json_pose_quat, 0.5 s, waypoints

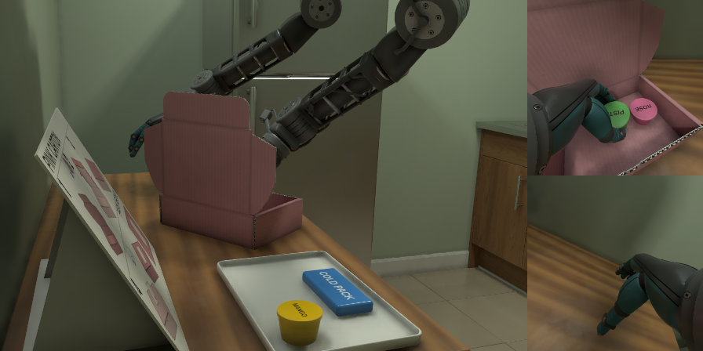R 202 -334 96, 21 15 -97, 97 -17 18, 96, tips 15 -12 123, 21 106 124, 4 106 125, -13 107 122. L 111 -20 54, 19 -38 -91, -89 -45 0, 45, tips 15 -18 124, 21 -78 125, 4 -78 125, -12 -72 122. Base. Camera 457 1029 365, -36 -90 -23, -93 37 2
{"right": {"position": [0.202, -0.334, 0.096], "rotation": [0.009, 0.753, 0.646, 0.129], "gripper": 0.096, "thumb": [0.015, -0.012, 0.123], "index": [0.021, 0.106, 0.124], "middle": [0.004, 0.106, 0.125], "ring": [-0.013, 0.107, 0.122]}, "left": {"position": [0.111, -0.020, 0.054], "rotation": [0.114, 0.830, -0.513, 0.185], "gripper": 0.045, "thumb": [0.015, -0.018, 0.124], "index": [0.021, -0.078, 0.125], "middle": [0.004, -0.078, 0.125], "ring": [-0.012, -0.072, 0.122]}, "base": [0.000, 0.000, 0.000]}

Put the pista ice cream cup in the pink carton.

{"left": {"position": [0.114, -0.018, 0.026], "rotation": [0.114, 0.830, -0.515, 0.183], "gripper": 0.054, "thumb": [0.014, -0.013, 0.124], "index": [0.021, -0.084, 0.126], "middle": [0.004, -0.083, 0.126], "ring": [-0.012, -0.078, 0.122]}}
